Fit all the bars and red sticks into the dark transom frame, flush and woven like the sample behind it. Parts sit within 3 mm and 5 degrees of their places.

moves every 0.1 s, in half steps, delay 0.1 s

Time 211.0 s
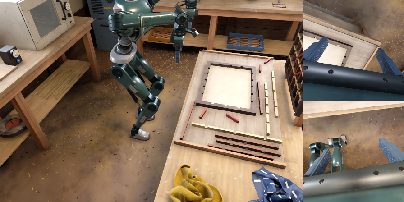C541 R526664526499600500482500402110e453606511 L551657600499600499519501598110e547614675

hold
L506500494498502496500
L517498487493504491500
L528496476487508485500
L539494465481510479500
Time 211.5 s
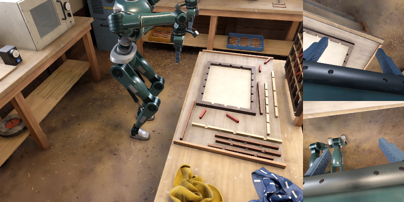C541 R526664526499600500482500402110e453606511 L554657598505600494522504598110e546614675

L545492457480512475500
L545488455478512474500
L543482457478512474500
L541478457478512474500
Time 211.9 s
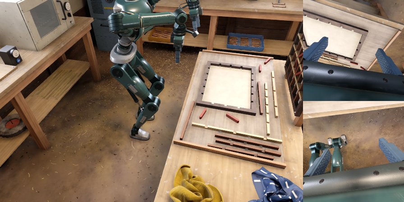C541 R526664526499600500482500402110e453606511 L564654589522595478532514594110e546614675

L539474457478512474500
L537472456478512474500
L533468456478512472500
L531466456478512472500
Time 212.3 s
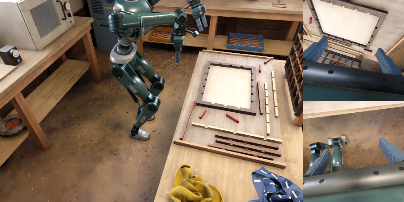C541 R526664526499600500482500402110e453606511 L572648579537584461543522588110e546614675

L529462458480514475500
L527460460480512475500
L520462465482510477500
L514470473485508483500
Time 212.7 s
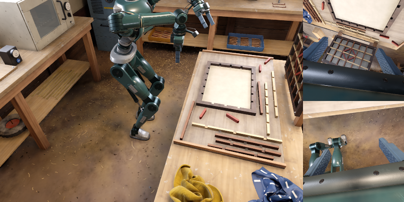C541 R526664526499600500482500402110e453606511 L577640571547570446555525580110e546614675

L507482484491506489500
L502492494
hold
hold
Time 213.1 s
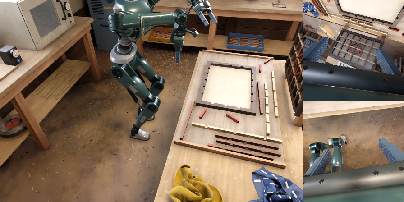C541 R526664526499600500482500402110e453606511 L578638569549565442558525578110e546614675

hold
B500499499
B502496497
B503492494
B505487490
B506483487
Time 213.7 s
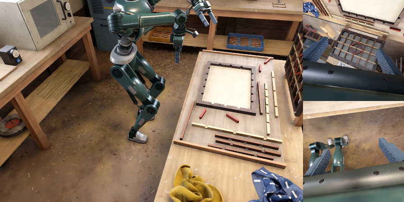C541 R525664523499600500481500402110e452606507 L578638565548565442559525577110e548614670

L500500498 B507479484
B508476481
B510472478
B511469476
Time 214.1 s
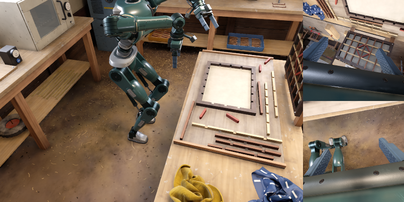C541 R521664510499600500476500403110e446606497 L575637549545565439563525574110e551614654

L500502498 B512467475
B512465473
B512463471
B513461470
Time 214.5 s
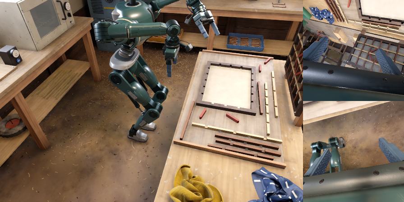C541 R513664490499600501468500405110e437606483 L570638525540565436568525569110e554614631

B514461470
B514461470
B513461469
B513461470
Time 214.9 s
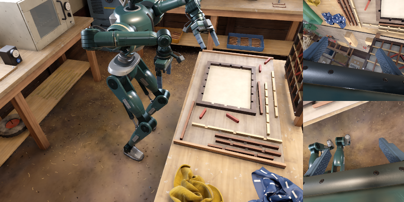C541 R502664467499600501460500408110e426606467 L562638497534565433574525562110e555614604

B513462471
B513464472
B512466473
B511468475
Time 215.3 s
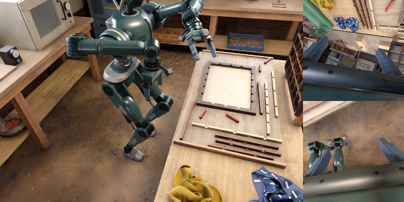C541 R489664447499600501452500412110e414606454 L552638472529565430579525556110e554614580

B510471477
B509474480
B508477483
B507481485
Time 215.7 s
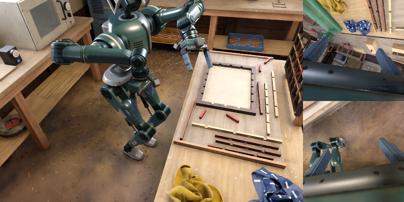C541 R478664433499600501447500415110e404606445 L543638453524565428582525551110e552614562

B505485488
B504490492
B502494495
B501497497
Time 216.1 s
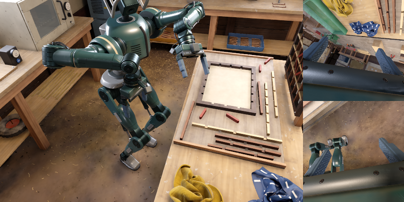C541 R473664426500600501444500417110e400606441 L538638444522565428584525548110e551614554

B503496497
B508493493
B513487487
B517481481
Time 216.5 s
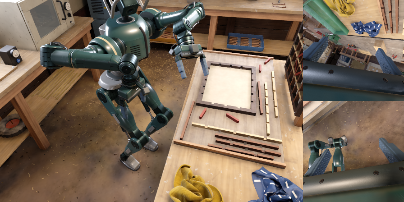C541 R471663423499600501443500418110e398606438 L536637440521565427585525546110e552614548

B522476476
B526472472
B529469468
B531466465
